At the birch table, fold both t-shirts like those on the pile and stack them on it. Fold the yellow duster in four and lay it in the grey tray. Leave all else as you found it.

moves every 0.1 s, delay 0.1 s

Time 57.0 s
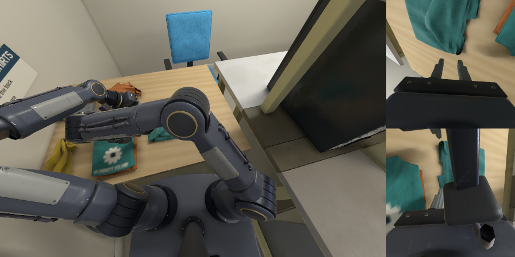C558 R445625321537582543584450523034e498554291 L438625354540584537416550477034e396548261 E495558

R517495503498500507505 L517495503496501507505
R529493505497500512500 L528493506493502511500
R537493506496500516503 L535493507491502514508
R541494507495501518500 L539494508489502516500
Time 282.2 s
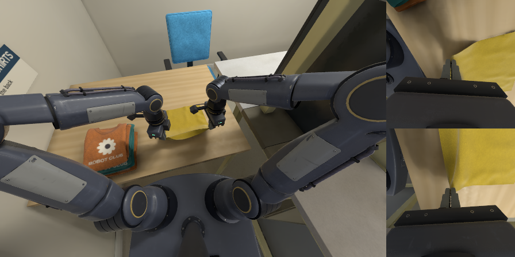C558 R522631333500600499468501595002e570534285 L467631318502600494510505599002e418537271 E495558

R496490515496502499500 L496490515496492499500
R495491517496502498500 L495490517496491499500e496506513
R494491519496502499500 L494492519496491499500e496507515
R494493521496501499500 L493493521497491500500e497507516
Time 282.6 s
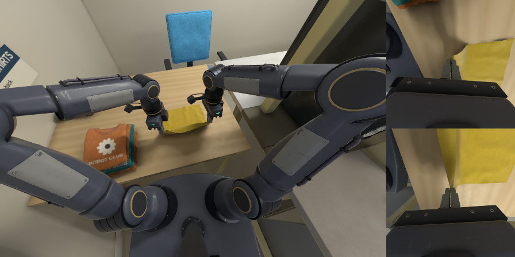C558 R520627339502600493470507595002e568536291 L465627324504599489498511599002e417538275 E495558

R494494522496501499500 L493495522496491500500
R493497523496501499500 L493497523496491499500
R493499524496502499500 L493499523496491499500
R493500524496502499500 L493500524497490499500
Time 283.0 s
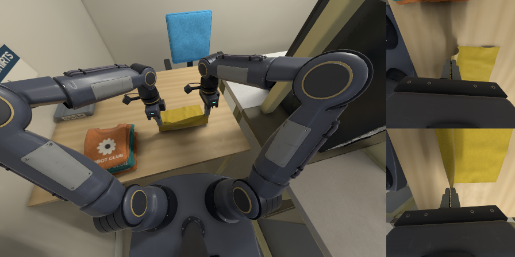C558 R517625348503599487472514595002e563540300 L462625334507599484486517598002e416542282 E495558

R493502524496502498500 L493502524496490500500
R493504524496501498500 L493504524496491500500
R493506523496501499500 L494506523496491499500
R494508521496502499500 L494507521497491499500
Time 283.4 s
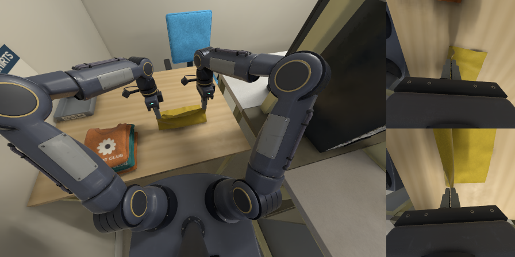C558 R514626360505598480475521594002e556548313 L459626345510597479472523593002e417548292 E495558

R495509519496502499500 L494509520497491499500
R495510518496501499500 L495510518497491500500
R495511516497501499500 L495511516497492500500
R496512514497501499500 L496511514497492499500e498516516
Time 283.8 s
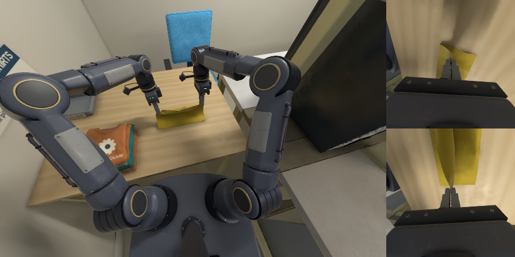C558 R512630367505596474477526594002e552554319 L457630352514596476462527588002e417551298 E495558

R497511511497501499500 L497511511497493499500
R498507506 L498507506498495499500
hold
R500499499
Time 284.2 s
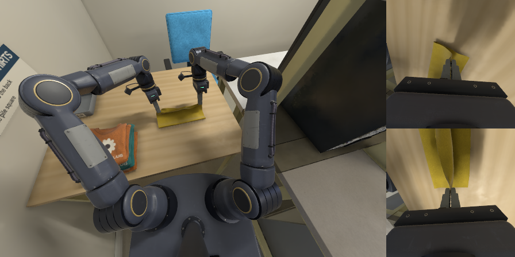C558 R510634372506595470479531593002e548560324 L455634357518595474454532583002e417556303 E495558

R500499499500501500500
hold
R501500499
R501499498 L501499498500500501500
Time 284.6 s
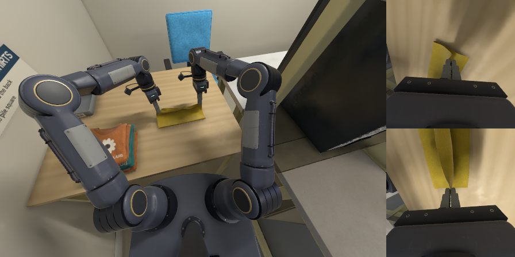C558 R510634372506595470479530593002e547560324 L455634357518595474453531583002e416556303 E495558

R502496495501499500500 L502496495501502503500
R502491490503499500500 L503492490503503504500
R504487484505499501500 L504487484504504504500
R505484479505500501500 L505483480504505503500
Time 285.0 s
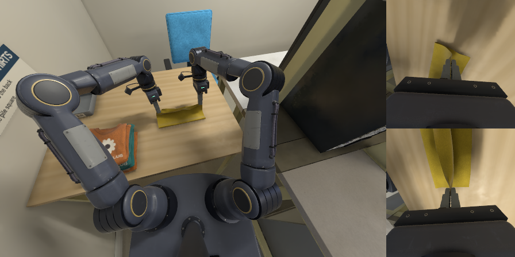C558 R511632369506596473479528594002e550555320 L456632355513596476455528585002e417552299 E495558

R506482478504500501500 L506482478504505503500
R506482477504500501500 L506483477504504502500
R506484478504500501500 L506485478503503502500
R506487478503500501500 L506486478503503501500
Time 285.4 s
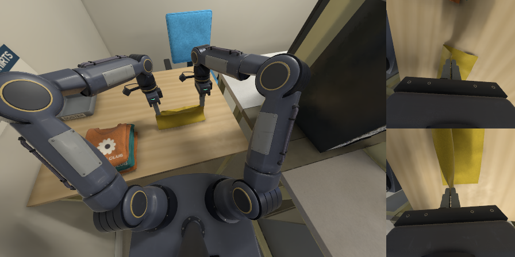C558 R513626362505598479478522595002e555548313 L458626347509598480459522589002e418547292 E495558

R505491483502500501500 L505491483502502501500
R504495487 L503495487502501501500
R502499493501500500500 L501499493
R500502497 L500501498
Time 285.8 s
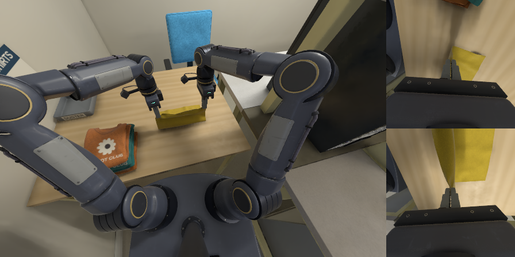C558 R515622355504598483478518596002e559543306 L460622341507598483462518591002e418542285 E495558

R498503504499500500500 L499504504499499499500
R498506509498500499500 L498506509498498499500
R497511514497500499500 L496511514497496499500
R496515516496500499500 L495515516497495499500e496515521
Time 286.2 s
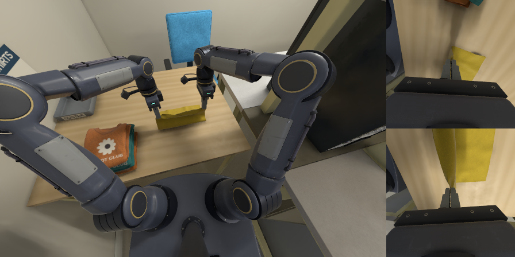C558 R514624357504598481478519596002e558544308 L459624342508598482461519590002e418543287 E495558

R495518518495500499500 L495518518496494498500e496517523
R495520520496500499500 L495519519496493498500e498518524
R495521519496500499500 L495520519496493498500
R496519517496500499500 L495519517497493498500
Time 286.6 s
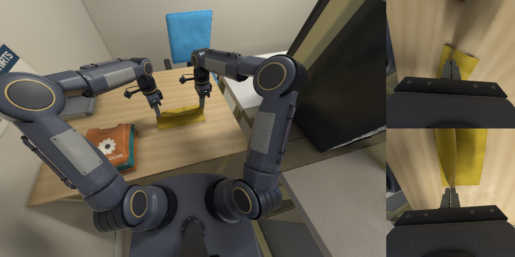C558 R512631364506597475478526594002e553552317 L457631349512597477454525585002e417550296 E495558

R498511510 L497512510498495498500
R499504503
hold
hold
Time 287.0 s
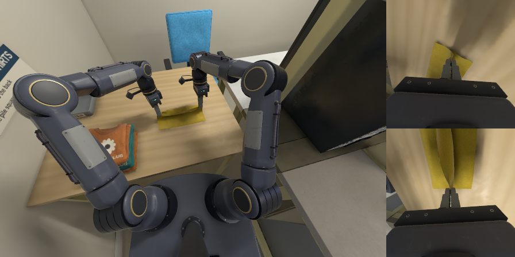C558 R511636369507596472478529593002e549558323 L456637354516596475449530581002e417554301 E495558

hold
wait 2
R500506504498501500500 L499506506499497499500
R499512508496502499500 L498513512497494498500
R498516511494502499500 L497516515496494497500
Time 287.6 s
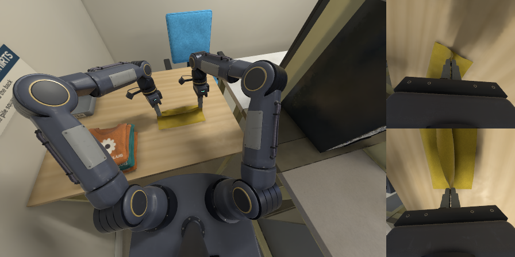C558 R511638370506595470479531593002e548561326 L455638356517595475447530579002e417557304 E495558

R497512510495501499500 L497512512496495497500
R498508508497500499500 L497508508497495498500
R498505505498500499500 L498505505498495499500
R499503502 L500502503
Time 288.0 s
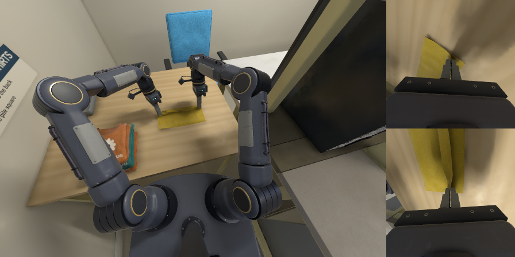C558 R510643374507593464481536591002e545568329 L454643360522593471443536574002e416561307 E495558

hold
L501499499
hold
hold
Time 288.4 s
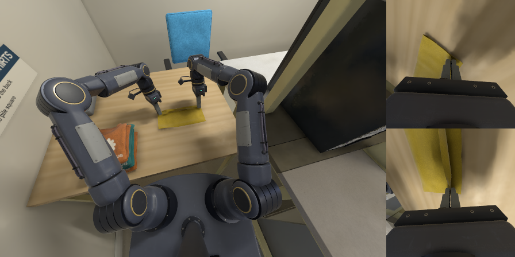C558 R509643374508593463481537591002e543569330 L454643361523593471442537572002e416562308 E495558

hold
R501499499500500500510 L500499499500500500510
R501499499500500500508 L500499499500500500508
hold
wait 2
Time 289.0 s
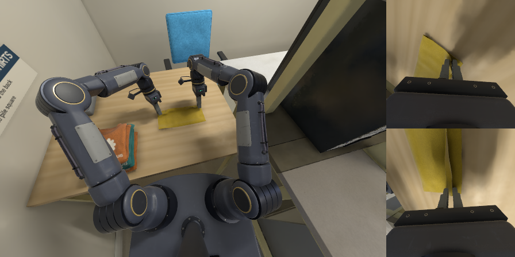C558 R510643374508593463481537591010e544569330 L454643361523593471442537572010e416562308 E495558

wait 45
R500499499500500500506 L501499500500500500506
R500499500
hold
hold
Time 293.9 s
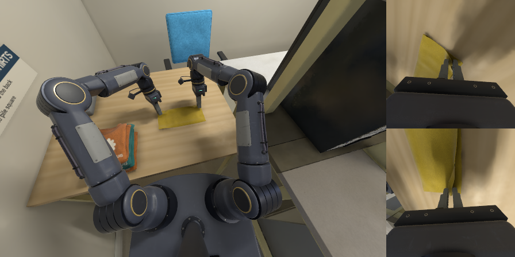C558 R509643375508593463481538591014e543569330 L454643361523593471442537572012e417562308 E495558

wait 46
R500499500 L500499500
R500499501 L499499501
R499498503 L499498503
R499497506501500501500 L499497506501500501500
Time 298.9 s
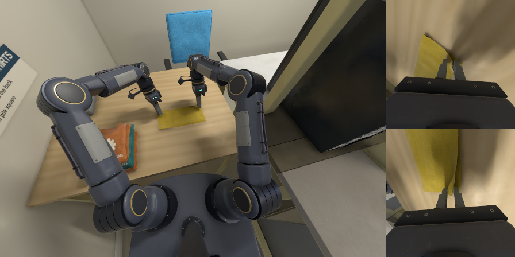C558 R509643375508593463481538591016e543570331 L454643362523593471442537572016e417563309 E495558

R498496508503500501500 L498496508502500502500
R498495510504500501500 L498495510503500502500
R497492512506500501500 L497492512504500503500
R497489513507500501500 L496489513505500504500
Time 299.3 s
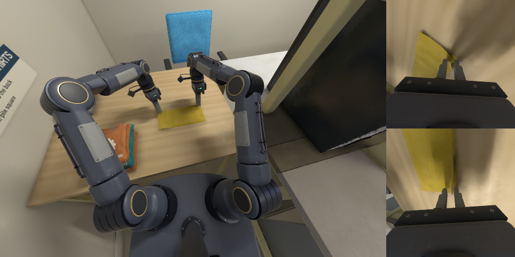C558 R508642379507594466481535592016e542571331 L453642365521594473441534573016e418563310 E495558

R497483513508500502504 L497483513507500505504
R497477511508500502500 L497477511507500506500
R498479507507500501500 L498479507506500505500
R499489502
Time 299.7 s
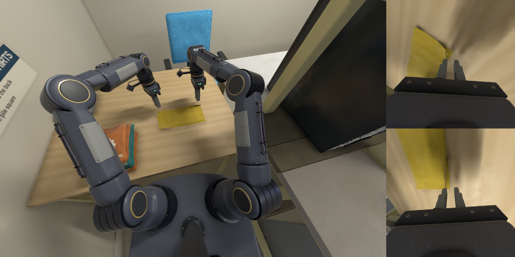C558 R507636384505597476480525595020e541568329 L452635371515597481439524576016e421560308 E495558

L500497500
R500500499
hold
hold
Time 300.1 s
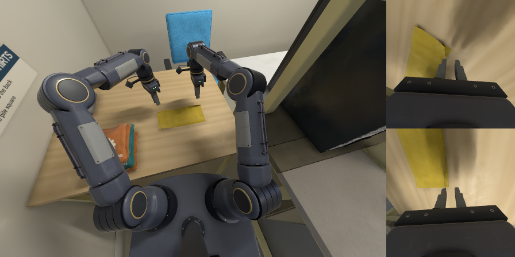C558 R507633385505598479480521596020e541567328 L451633372513598484439521576020e422559308 E495558

hold
R504497496501500501500 L501498498501504500500e497502500
R509494492502500501503 L501496496502509500503
R514491487503500501500 L501495494504514501500
R516490483503501500505 L501494493505518501504
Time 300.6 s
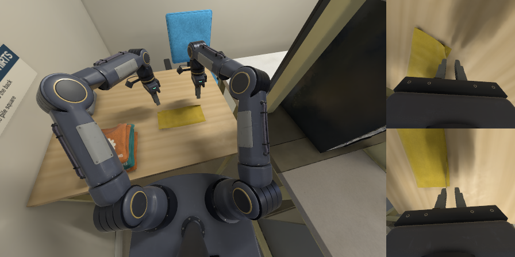C558 R508632384504598480480520596020e544564327 L451632371512598484443520580020e421558307 E495558

R517488482503501500500 L501494493505520501500
R517489482503501500500 L501494493504519501500
R517489482503501501503 L501495493504520501500
R517490481503501501505 L501495493505520501503
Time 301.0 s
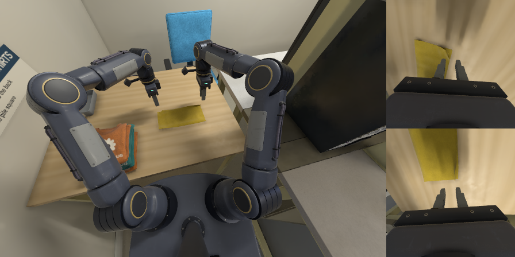C558 R516627376503599485481515597029e554552317 L452630368506599489469513594024e420555303 E495558

R517490481503501500500 L501496493505520501500
R517491481503501500500 L501496493505520501500e494497493
R517491481 L501497493504519501500
R517492480502500501504 L501498493504519501503
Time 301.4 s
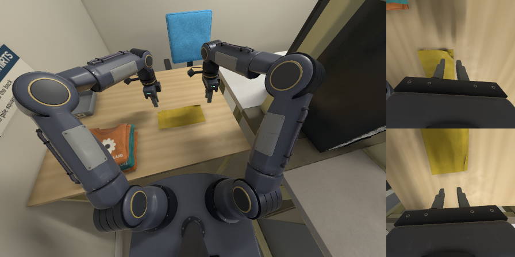C558 R522624370503599489482511598030e559547311 L452628366503600494494506600027e418553300 E495558

R517492480503500501500 L502498493504520501500
R517493480503501500500 L502498492504520501500
R516493480502502500500 L501499492503519501500
R516494480 L501500493501519500500
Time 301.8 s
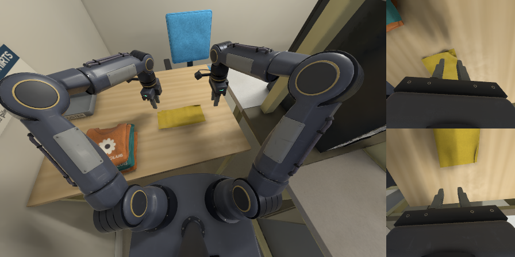C558 R529621362502600493483507598034e566541301 L453628364500600499522501597030e417551297 E495558

R517494479501501500500 L502501493500520500500
R517494478501502500503 L502501493500521500500
R516494478501502500500 L501501492500521500500
R516494478501502500500 L502501492500520500503e493503499
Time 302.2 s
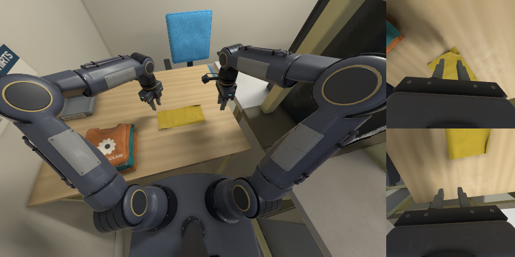C558 R535619354501600495485505599034e571537291 L453628361500600500549500587030e415550295 E495558

R516495478501501500500 L501502492500520500500
R517495477501501500500 L501503492500520500500
R517495477501502501500 L502503492500520500500
R516495477501502501500 L502503492500520500500
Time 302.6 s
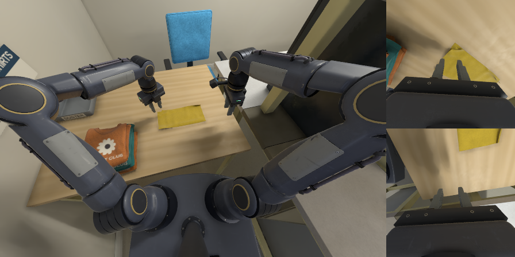C558 R543617344501600497487503599037e576534277 L454630358500600500575500567033e412551294 E495558

R516496477501501500500 L502503492500520500500
R517497476501501500503 L502504492500520500500
R516497476501502500500 L502505492500520500500
R516497477501502500500 L502506493500520500500e493505502
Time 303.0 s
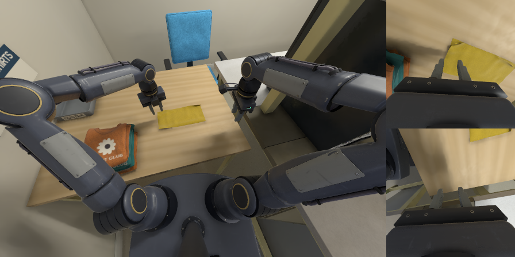C558 R549616336500600498489502599037e577533268 L455631355500600500589500546033e411551293 E495558

R512498481501501500500 L501505494499516500500
R509499487 L500503495499511500500
R504499493 L501501497500505500500
hold
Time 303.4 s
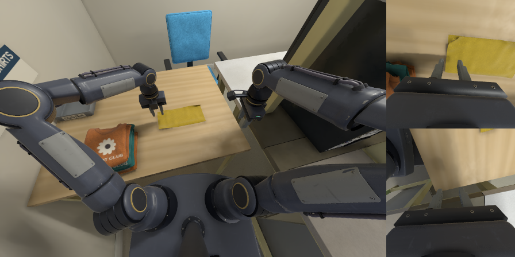C558 R554615328500600500491500600040e579533258 L455634353500600500597500524033e409553294 E495558

hold
L500499499500500500500
L500500499
L499504499
L499509500
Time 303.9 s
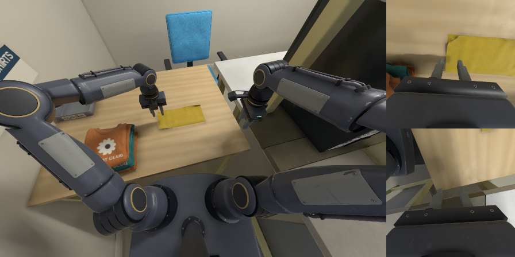C558 R555615328500600500491500600040e579533257 L455634353500600500597500522033e409553294 E495558

L499514501
L499518501500501500500
L499519500
L500519500
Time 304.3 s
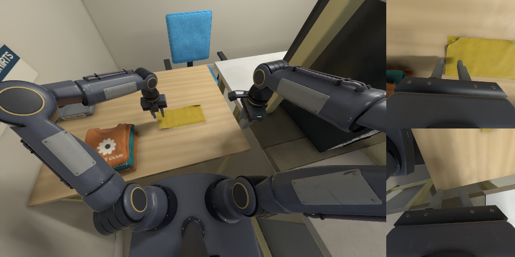C558 R555615328500600500491500600040e579533257 L455639353500600500598500522033e409555296 E495558

L500515499
L500510499
L500505499
hold
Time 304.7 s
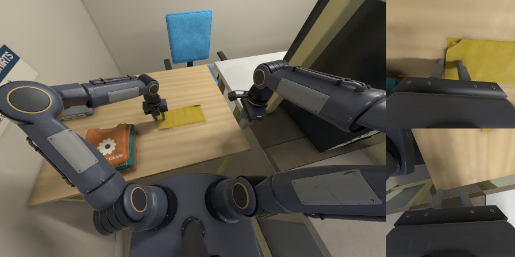C558 R555615328500600500491500600040e579533257 L455646353500600500598500522033e409557298 E495558

hold
L501501500500500500496
L502501500500500500491
L503501500
L503501500500500500491
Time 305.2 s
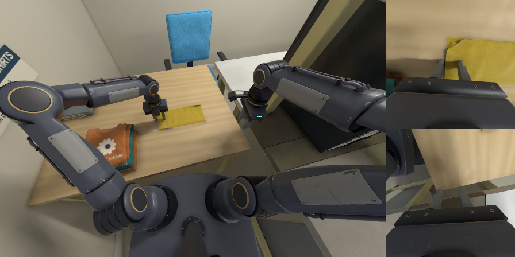C558 R555615328500600500491500600040e579533257 L455646354500600500598500522028e409557299 E495558

L503501500
L503501499500500500494
L504501499
L504501499500500500494
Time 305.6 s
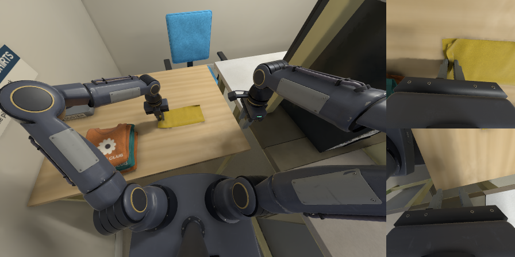C558 R555615328500600500491500600040e579533257 L456646354500600500598500522013e409557299 E495558

L505502500500500500494
L505502501500500500495
hold
hold
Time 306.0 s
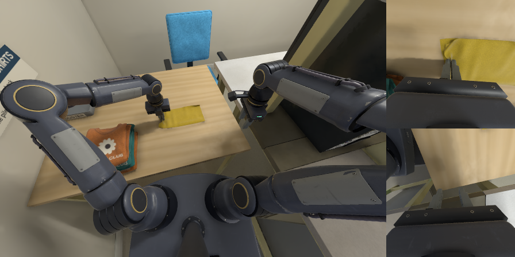C558 R555615328500600500491500600040e579533257 L458646355500600500598500522002e410557300 E495558

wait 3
L501501499
L502497499
L503492499501500498500e497500497
L506486500
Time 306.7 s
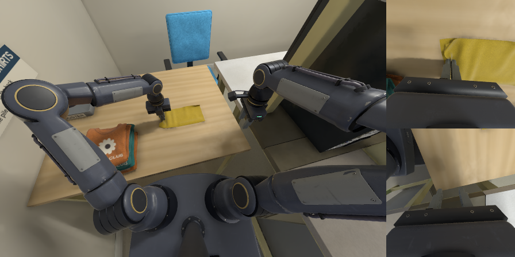C558 R555615328500600500491500600040e579533257 L459645355500600500598500522002e410557300 E495558

L509482501501500498500
L515479502500500497500
L518478503
L520477504500500499500
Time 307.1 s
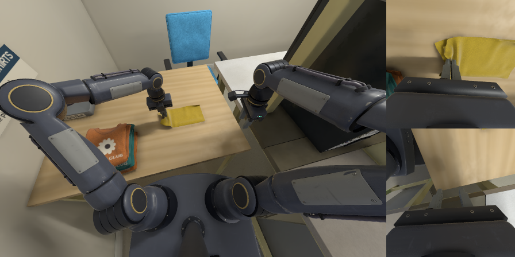C558 R555615328500600500491500600040e579533257 L463638355504600501598496522002e411556299 E495558

L523476505
L524477505500500501500
L525478505499500504500
L526481505499500506500e525503516
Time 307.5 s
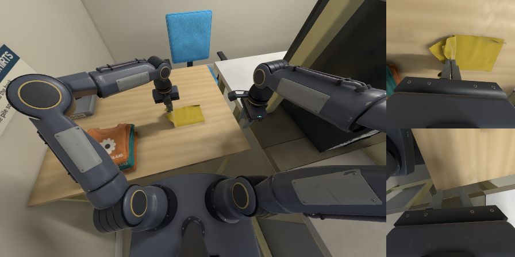C558 R555615328500600500491500600040e579533257 L473628358503600500598497522002e416554301 E495558

L525485504499500506500
L515492502499500504500
L506497500500500502500
hold
